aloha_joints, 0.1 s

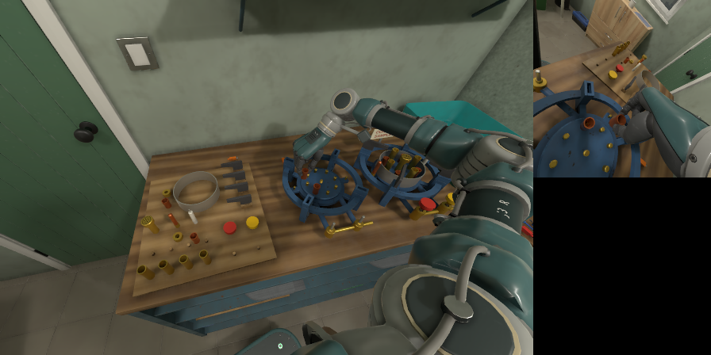R joints 70 79 -75 89 124 -78 -82, 455 -355 120, 0 2 -100, 7 100 2, 5, tips 16 33 125, 16 61 126, 7 45 63, -10 43 56, -22 42 51. Torso joints 724. Base. Head -28 48. Camera 122 -43 583, 59 -31 -75, -47 -88 0
[1.224, 1.373, -1.301, 1.550, 2.165, -1.363, -1.423, 0.05, 0.016, 0.033, 0.125, 0.016, 0.061, 0.126, 0.007, 0.045, 0.063, -0.010, 0.043, 0.056, -0.022, 0.042, 0.051, 0.724, 0.000, 0.000, 0.000, -0.488, 0.838]

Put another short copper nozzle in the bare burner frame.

[1.202, 1.373, -1.279, 1.362, 2.177, -1.458, -1.556, 0.00, 0.021, 0.067, 0.108, 0.022, 0.027, 0.108, 0.007, 0.045, 0.063, -0.010, 0.043, 0.056, -0.022, 0.042, 0.051, 0.724, 0.000, 0.000, 0.000, -0.488, 0.838]
